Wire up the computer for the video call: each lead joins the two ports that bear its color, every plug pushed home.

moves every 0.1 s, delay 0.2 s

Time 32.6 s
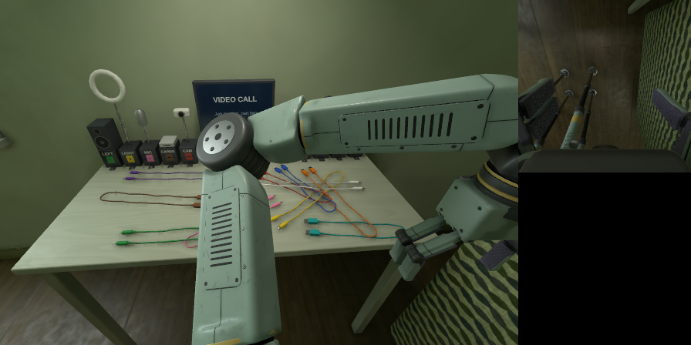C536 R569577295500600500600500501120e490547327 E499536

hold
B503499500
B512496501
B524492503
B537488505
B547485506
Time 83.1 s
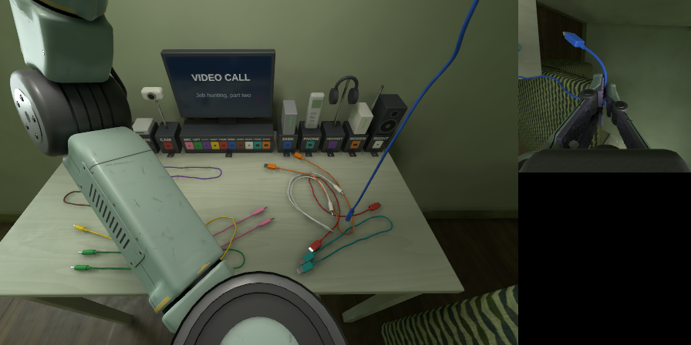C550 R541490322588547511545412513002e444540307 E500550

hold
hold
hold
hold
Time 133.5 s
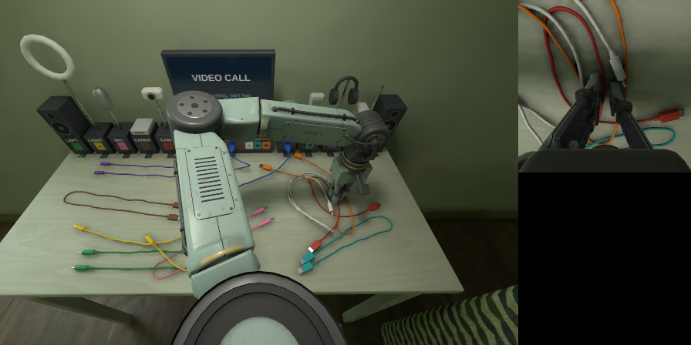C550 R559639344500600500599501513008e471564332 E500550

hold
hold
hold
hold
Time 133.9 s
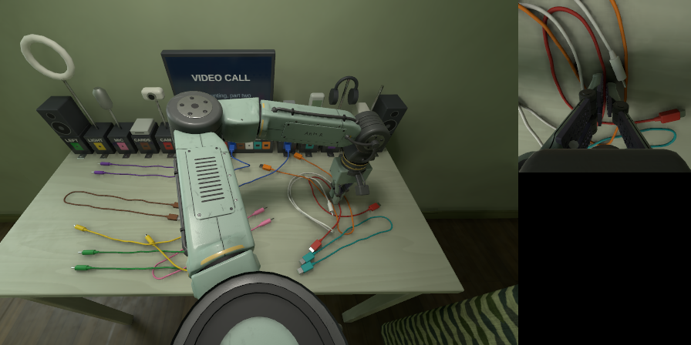C550 R559640344500600500599501513003e471564332 E500550

hold
hold
R500492500
R499482500
R497466498
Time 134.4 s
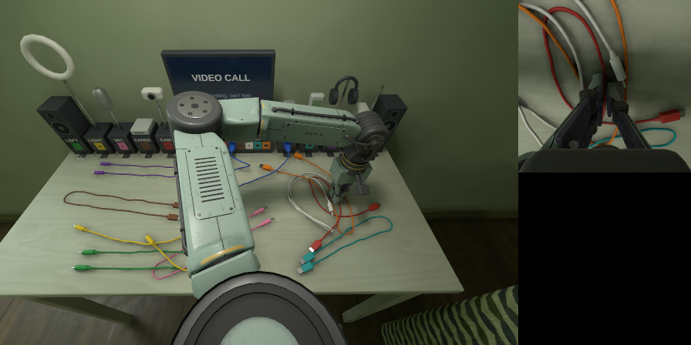C550 R559640344500600500599501513003e471564332 E500550

R494452496e493475492
R490442492e489468488
R487436489e487468486
R487433490e489469485
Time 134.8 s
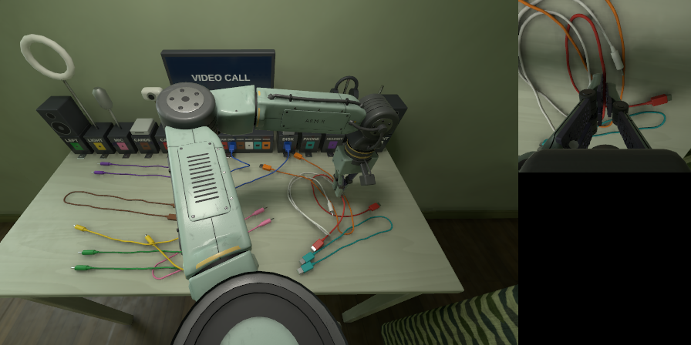C550 R558626343500600500599500513003e469558330 E500550

R490433493e494471486
R494432495499500499500e497473487
R497433497500500496500e497476487
R497432499501500491500e491482486
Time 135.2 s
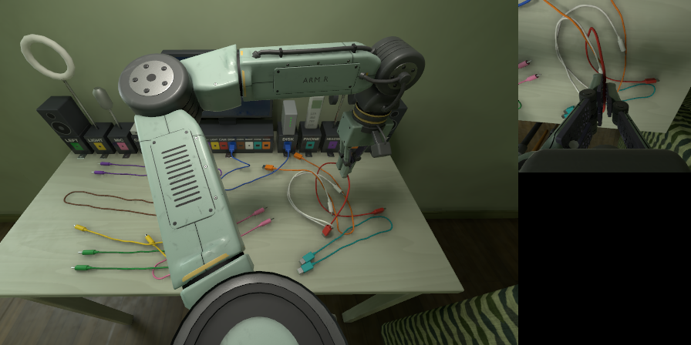C550 R553598339500600500599500513003e464545323 E500550

R497431500502500486500e485489486
R498432500503500482500e481495487
R498432501504500480500e481498487
R497432501504500478500e483501489
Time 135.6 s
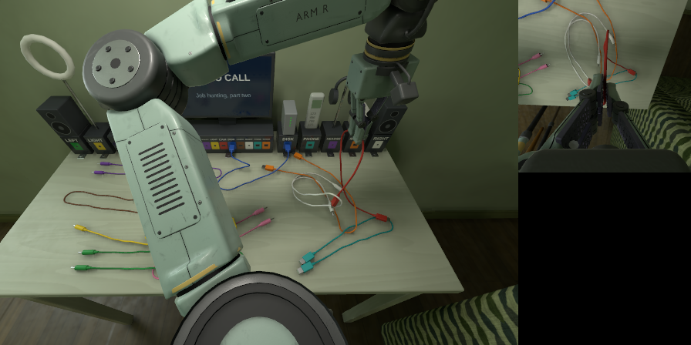C550 R552569338512599502598488512003e460537318 E500550

R497434500504500478500e485503491
R497434500504500477500e487503493
R498433501504500476500e490503495
R498434501504500476500e492504497
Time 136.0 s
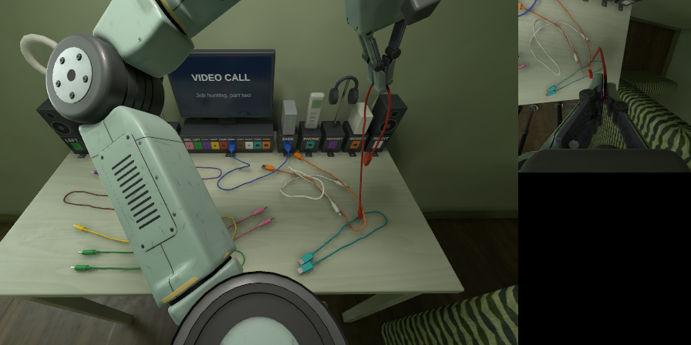C550 R550541338541591508590458511003e453536313 E500550

R498433501504499475500e494504498
R498438501504499477500e496503499
R498446501504500479500e498503500
R499459501503500484500
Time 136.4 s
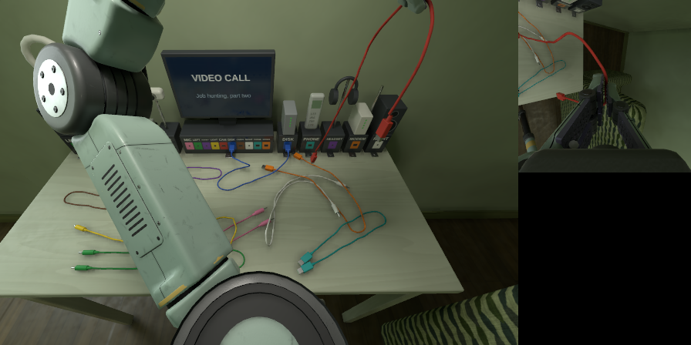C550 R549513338569571513571430507003e450537311 E500550

R500475501502500490500
R501488501501500494500
R500496501
hold
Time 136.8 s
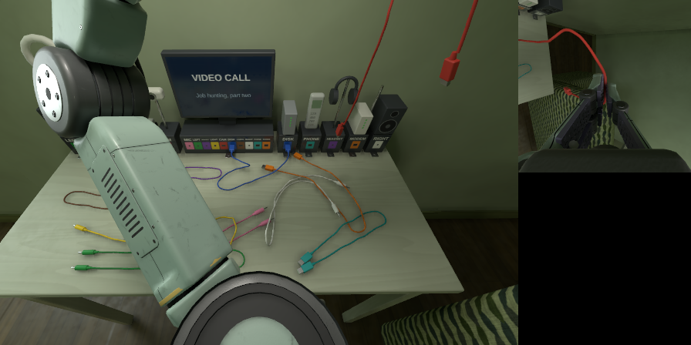C550 R549495338583553516553415504003e450537311 E500550

hold
hold
hold
hold
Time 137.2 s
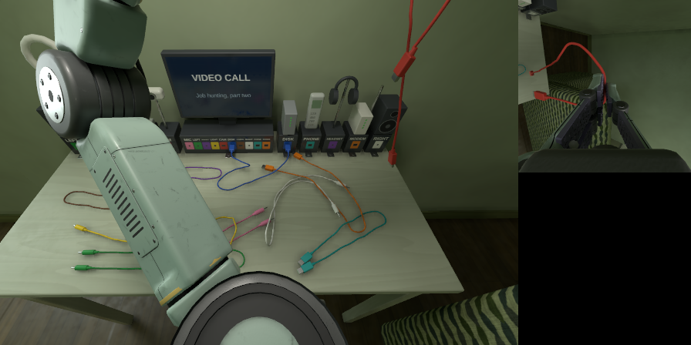C550 R549494338585551516551414504003e450538311 E500550

hold
hold
hold
hold
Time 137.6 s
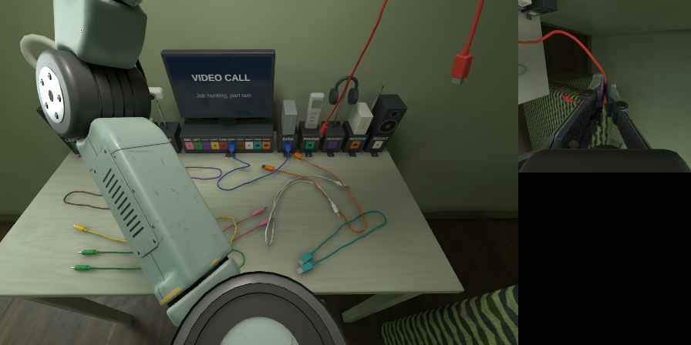C550 R549494338585551516551414504003e450538311 E500550

hold
hold
hold
hold
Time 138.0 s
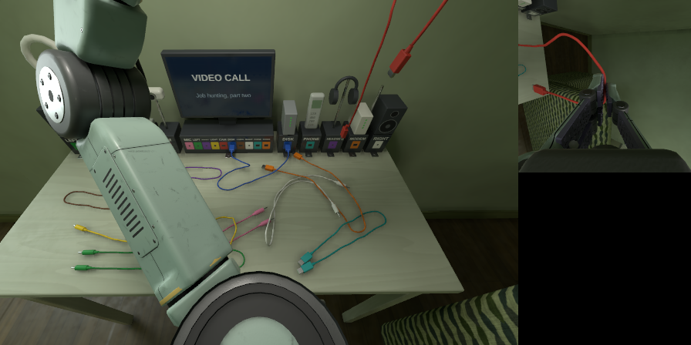C550 R549494338585551516551414504003e450538311 E500550

hold
hold
hold
hold
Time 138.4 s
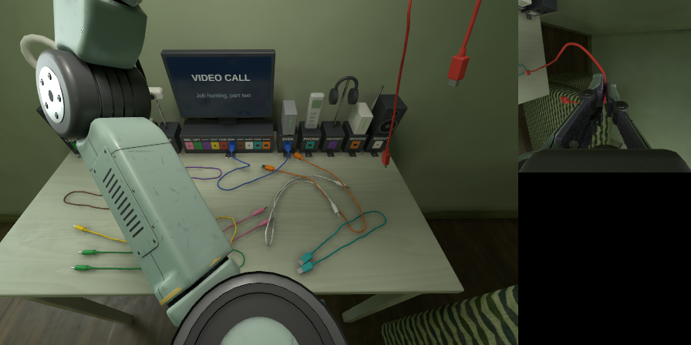C550 R549494338585551516551414504003e450538311 E500550

hold
hold
hold
hold
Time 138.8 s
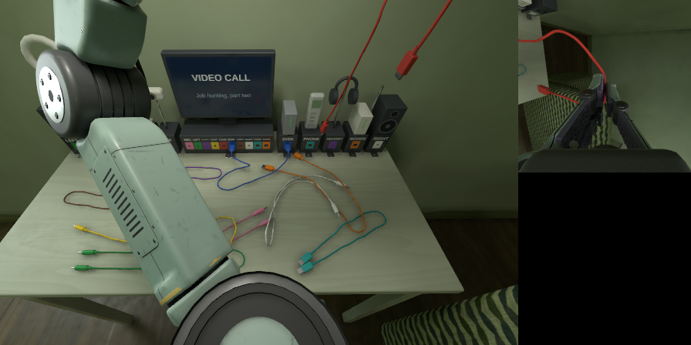C550 R549494338585551516551414504003e450538311 E500550

hold
hold
hold
hold
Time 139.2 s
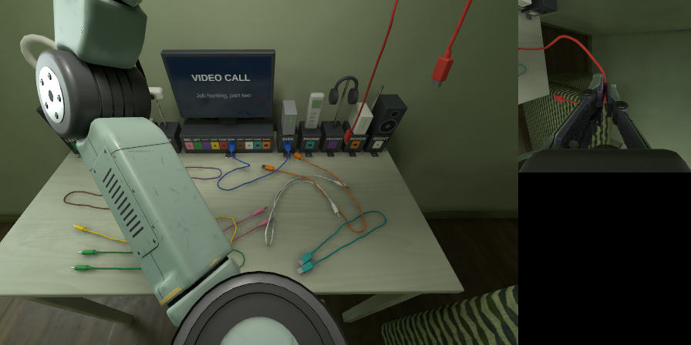C550 R549494338585551516551414504003e450538311 E500550

hold
hold
hold
hold
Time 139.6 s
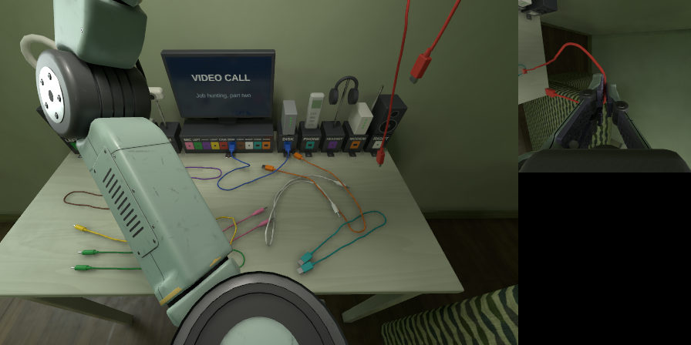C550 R549494338585551516551414504003e450538311 E500550

hold
hold
hold
hold
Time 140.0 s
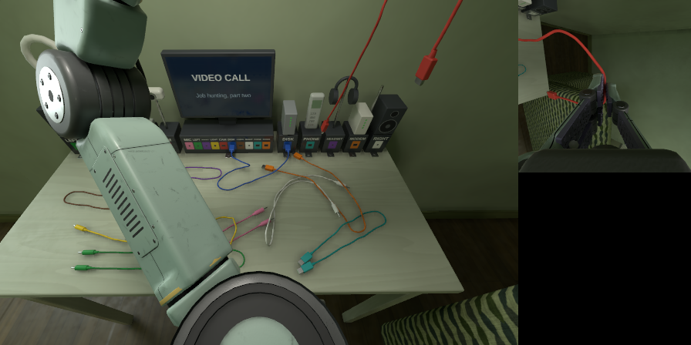C550 R549494338585551516551414504003e450538311 E500550

hold
hold
hold
hold
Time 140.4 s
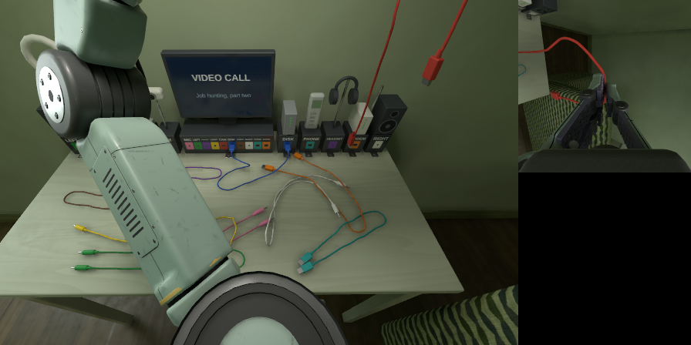C550 R549494338585551516551414504003e450538311 E500550

hold
hold
hold
hold
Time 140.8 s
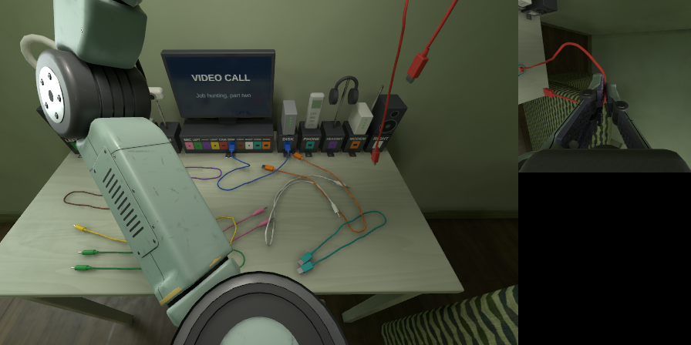C550 R549494338585551516551414504003e450538311 E500550

hold
hold
hold
hold
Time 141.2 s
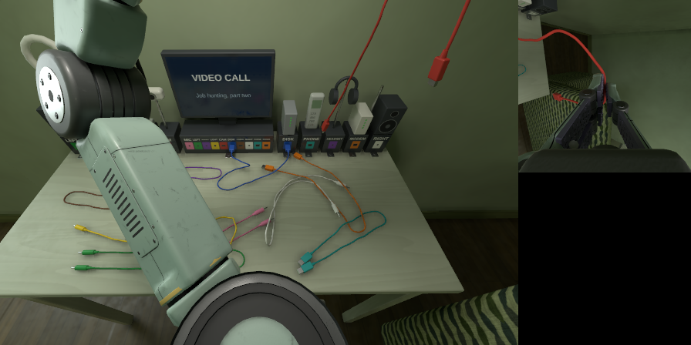C550 R549494338585551516551414504003e450538311 E500550

hold
hold
hold
hold
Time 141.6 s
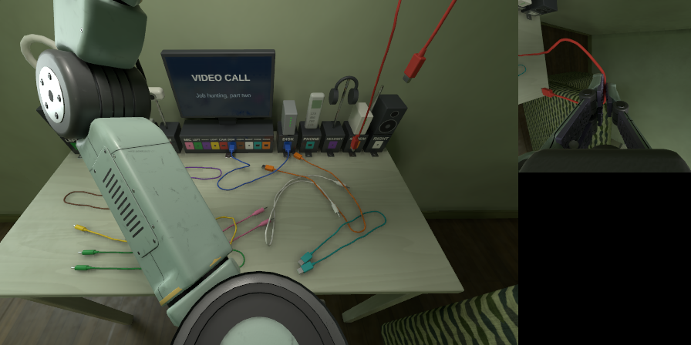C550 R549494338585551516551414504003e450538311 E500550

hold
hold
hold
hold
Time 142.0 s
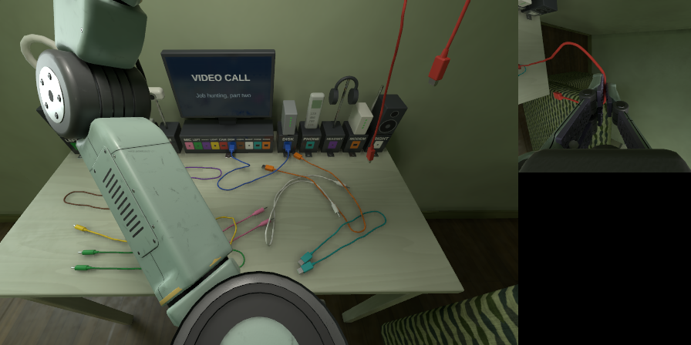C550 R549494338585551516551414504003e450538311 E500550

hold
hold
hold
hold
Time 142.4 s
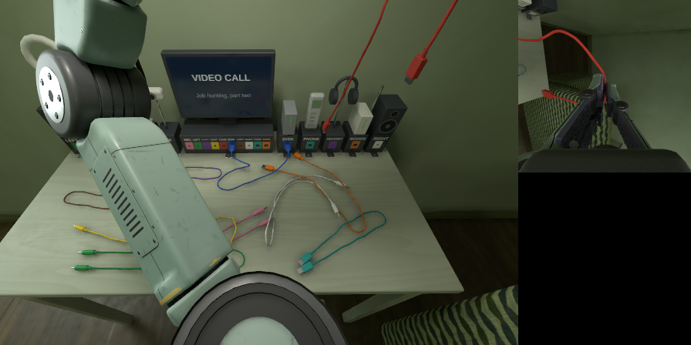C550 R549494338585551516551414504003e450538311 E500550

hold
hold
hold
hold
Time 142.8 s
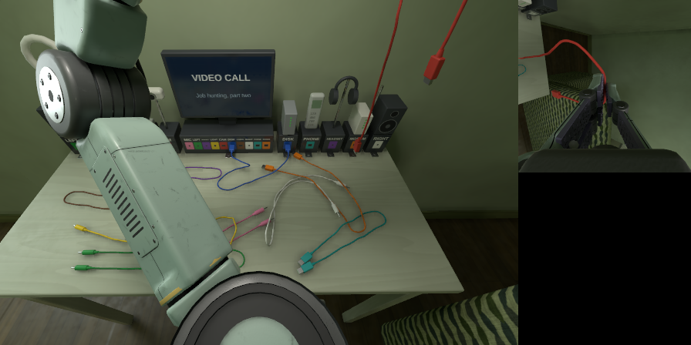C550 R549494338585551516551414504003e450538311 E500550

hold
hold
hold
hold
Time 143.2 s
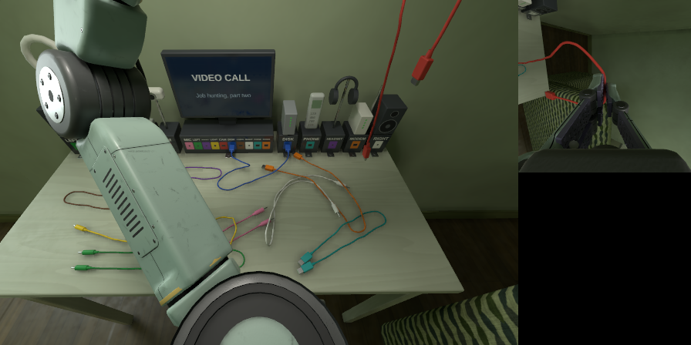C550 R549494338585551516551414504003e450538311 E500550

hold
hold
hold
hold
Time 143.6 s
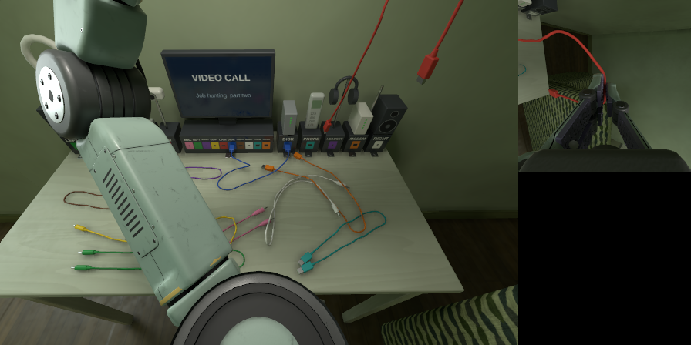C550 R549494338585551516551414504003e450538311 E500550

hold
hold
hold
R496511496502503505500
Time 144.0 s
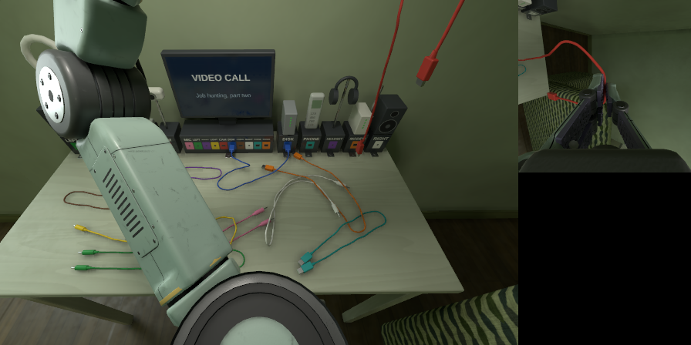C550 R549494338585551516551414504003e450538311 E500550

R492525490506507511500
R486542482511512518500e492509499
R481555476515516523500e490511498
R479561473516519526500e490513499
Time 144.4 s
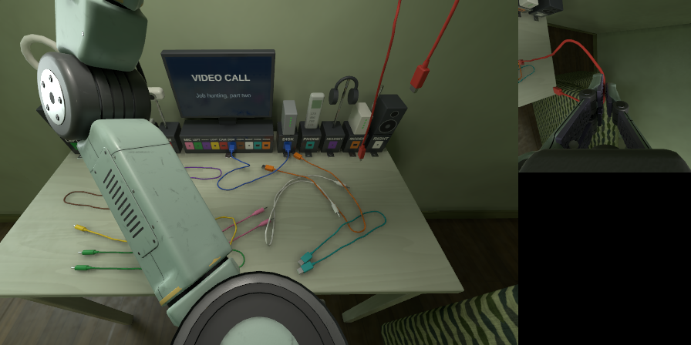C550 R547499336581556514557418498003e449539311 E500550

R479561474515520526500e493513501
R481555481511518524500e495510501
R482547490507512520500e491503493
R479544501503506518500e485498485
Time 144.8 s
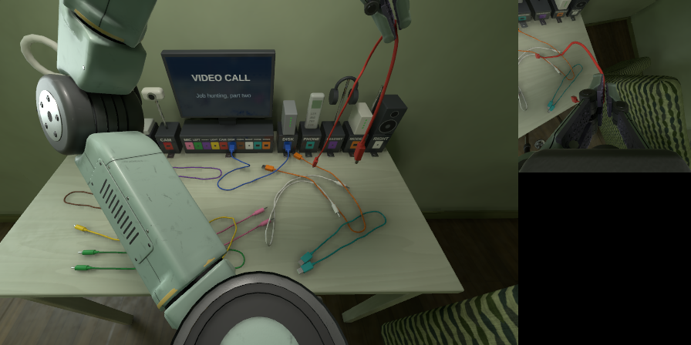C550 R539523325561578512576446464003e444545311 E500550

R474544510501501517500e481495478
R467544517500499517500e479497476
R462544521500499516500e478496472
R458545523499499516500e480499475
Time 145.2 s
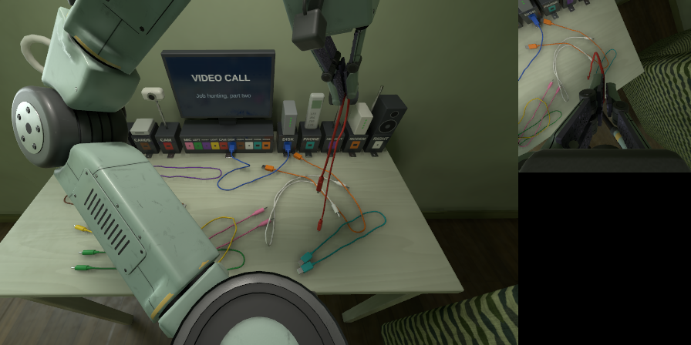C550 R530543325539592511583471453003e438546305 E500550

R458544522497500514500e484497476
R458544523496500513500e487500481
R457544523496500512500e490499483
R458544523495500510500e491500485
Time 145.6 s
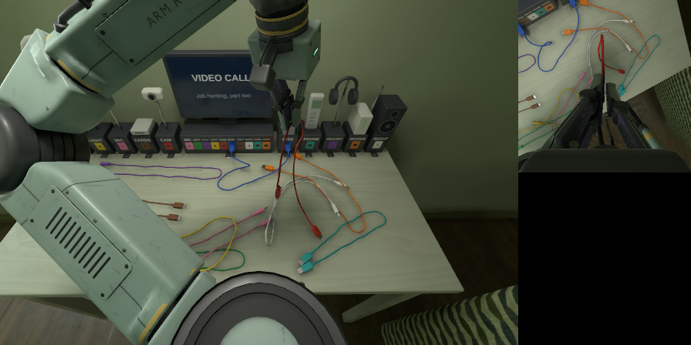C550 R513563334517598509588489454003e430546295 E500550

R456545524495499509500e491508490
R456544524497499506500e489518493
R457544523499500503500e489511487
R456545523e488511484
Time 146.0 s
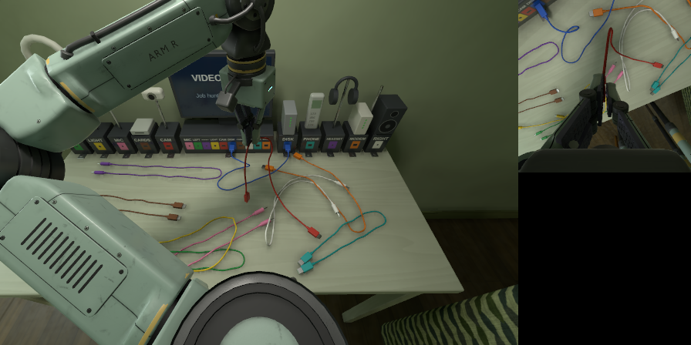C550 R494582344502600501589498454003e426547289 E500550

R456543523e489519489
R456544524e489528493
R455545524e491528495
R456545523e493526496
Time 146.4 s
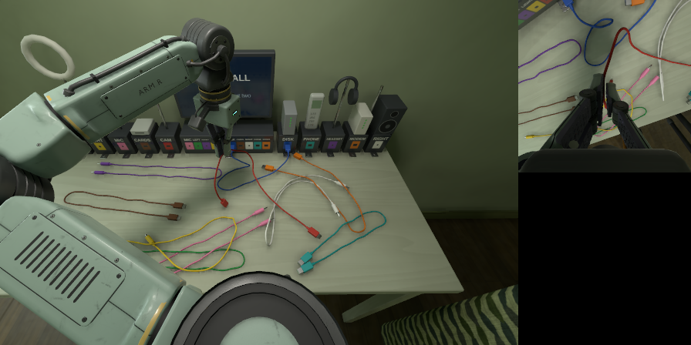C550 R475601354500600499589500454003e421554284 E500550

R459544522e496524500
R467547519e497525501
R478545513e498523501
R489534507
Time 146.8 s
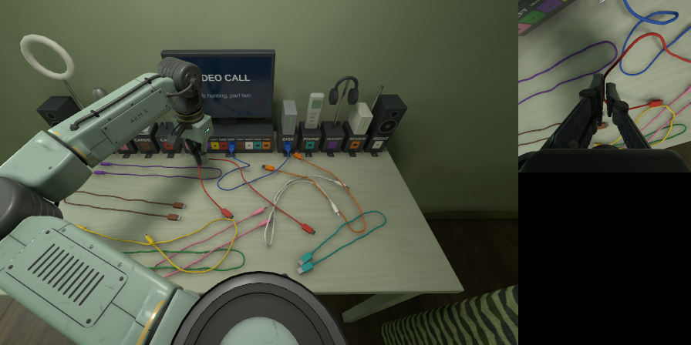C550 R456621363500600499589499454003e418566282 E500550

R497522503
R501509502
hold
hold
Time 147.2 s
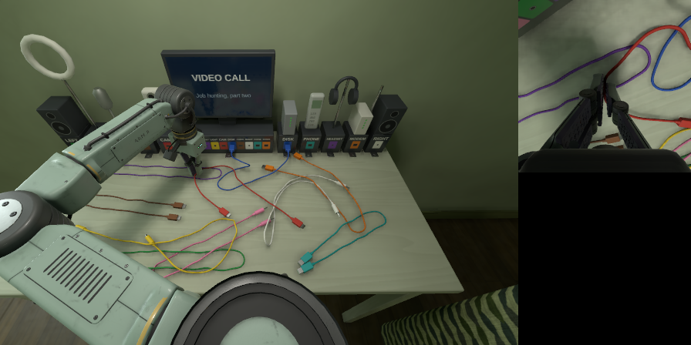C550 R450636366500600500589500454003e417574282 E500550

R501500500
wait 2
R500500500500500500510
R500500500500500500509
hold
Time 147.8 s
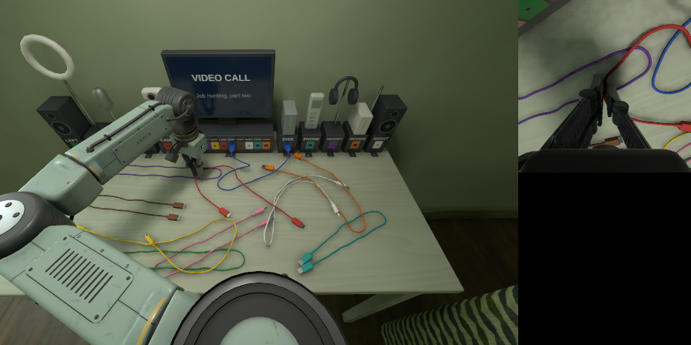C550 R450636367500600500589500454003e417574283 E500550

hold
R500496500
R500489500
R500476500500503500526
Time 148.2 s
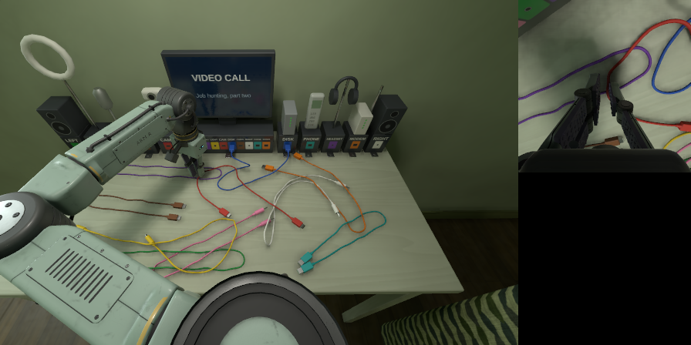C550 R450636367500600500589500454012e417574283 E500550

R501462499500508500500e501481499
R502454497500517500500e501477497
R505452494500528499500e501478496
R509462488500535499500e499487493
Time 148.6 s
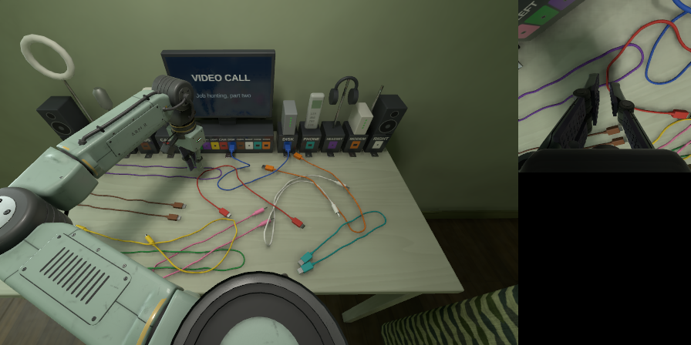C550 R450627366500600500586500450017e417570282 E500550

R514473480500538499500e497494490
R517488475500538499500e494501485
R519502473500537498500e494509487
R520512472500538498500e493515486
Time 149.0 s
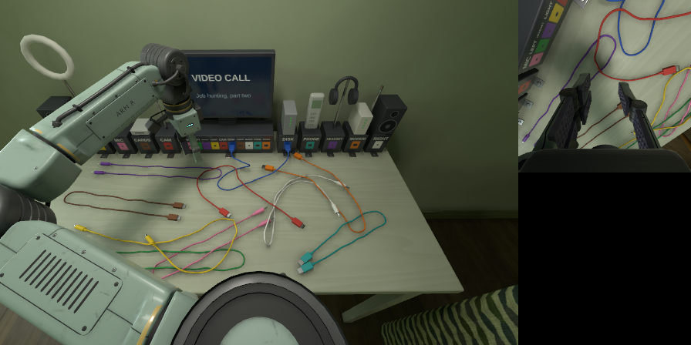C550 R454610361501600501554500416038e417563279 E500550

R520516472499538498500e494516488
R521516470499539499500e495515489
R521516469499538499500e495517489
R522516468499536498500e496518490
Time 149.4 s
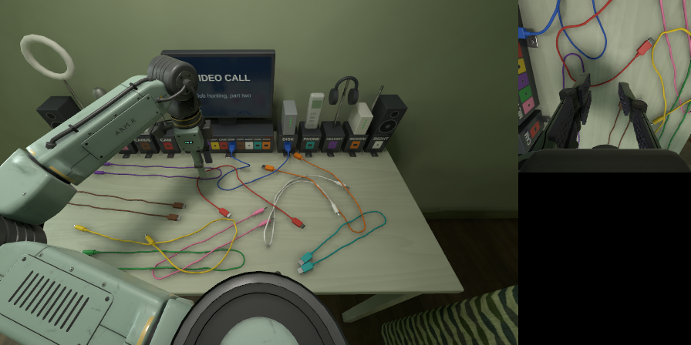C550 R463613349503600500501500400038e414568273 E500550

R522516469499531498500e497516491
R519515472499524499500e498513493
R514511480499514499500e499508496
R508506488499506499500
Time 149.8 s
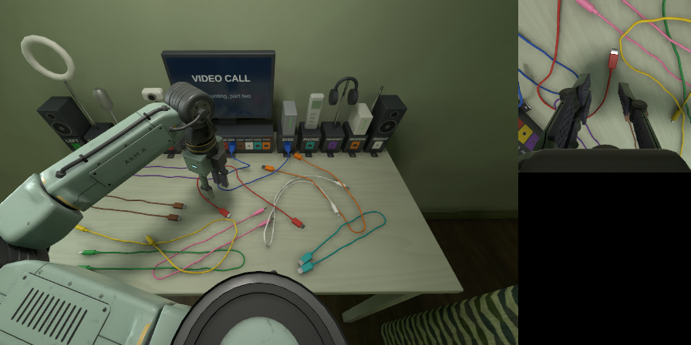C550 R472620336504600498451500413038e412575269 E500550

hold
R501500499
hold
hold
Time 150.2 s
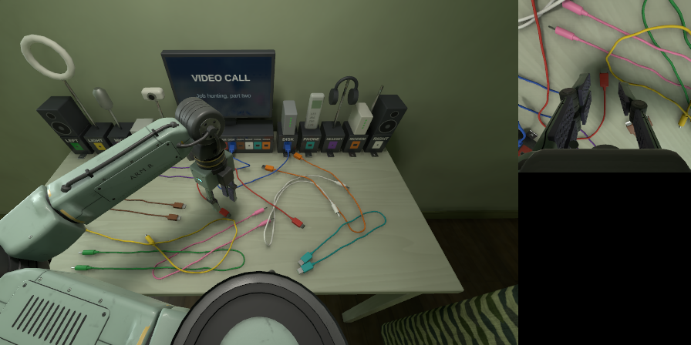C550 R476624330505600496439500421038e412578267 E500550

R497506503500500500490
R494513505500499500500
R492522507500498500500
R491529507500497500500
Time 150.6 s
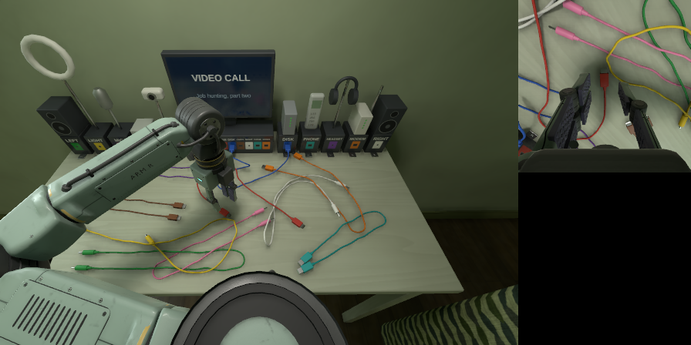C550 R476624330505600496439500421038e412578268 E500550

R493528505e500513496
R497522502e500508497
R499514501
R500509500501500500472
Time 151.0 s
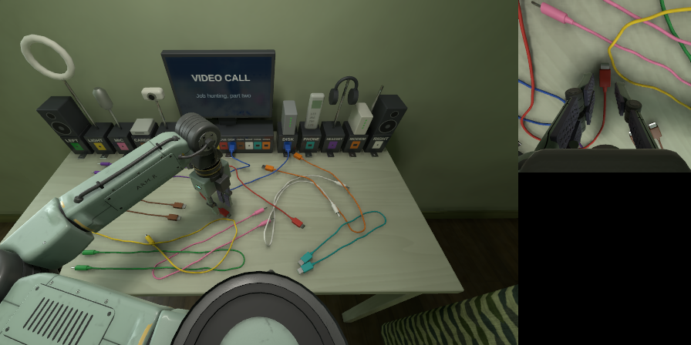C550 R472635333505600496442500419028e412584266 E500550

R500503500
hold
hold
hold
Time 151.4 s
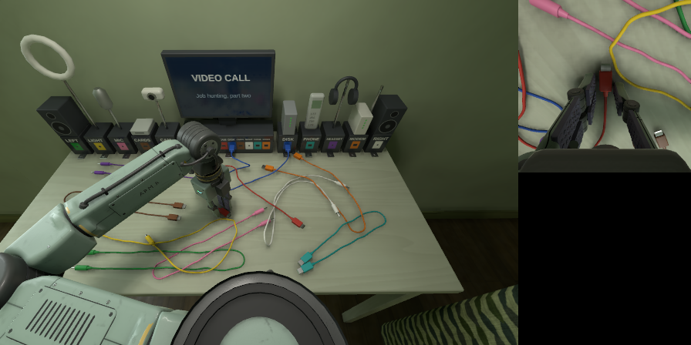C550 R472639333505600497442500419021e412586266 E500550

hold
hold
hold
hold
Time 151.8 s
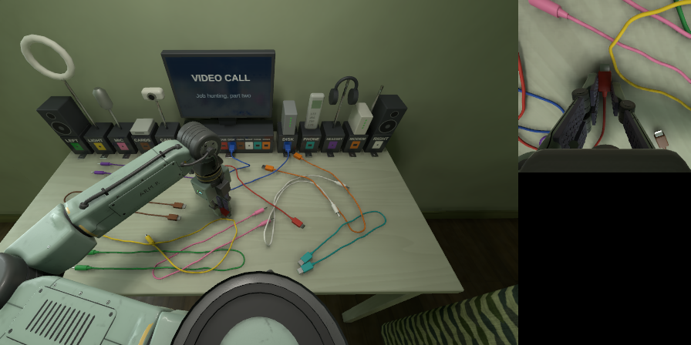C550 R472639333505600497442500419016e412586266 E500550

hold
R500494500
R500486500
R500479500
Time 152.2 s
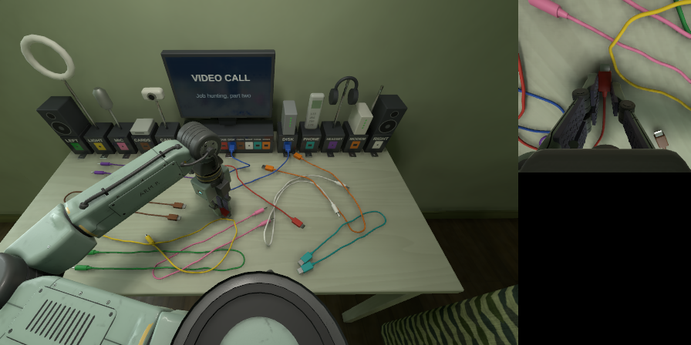C550 R472639333505600497442500419016e412586266 E500550

R500478500
R500485500
hold
hold
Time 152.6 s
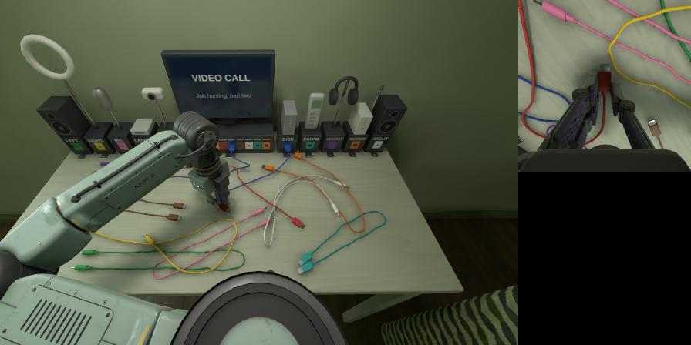C550 R472632333505600497442500419016e412582266 E500550

hold
hold
R498492502500500500504
R493485506500498500500
R482482516500487500500e500486502
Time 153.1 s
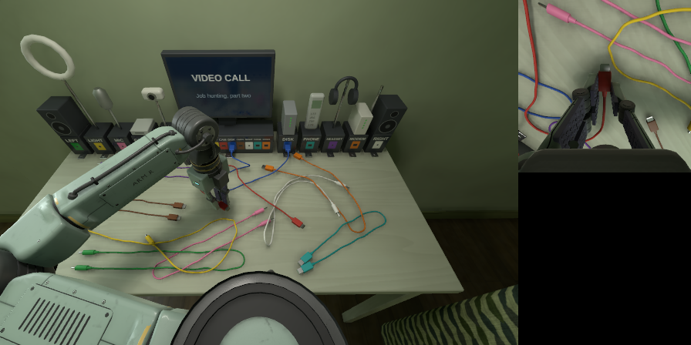C550 R472630333505600497442500419016e412582266 E500550

R472485525500474500500e500487502
R468490528500465500500e500491501
R468495527500461500500
R471499525500459501500
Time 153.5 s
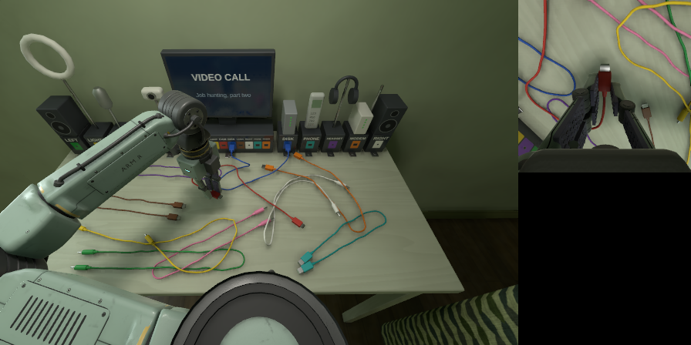C550 R465623340506600497458500409016e412577267 E500550

R472500524500457501500
R474499523501458501500e501491503
R474499523501457501500e502489506
R475498523501457501500e502491506
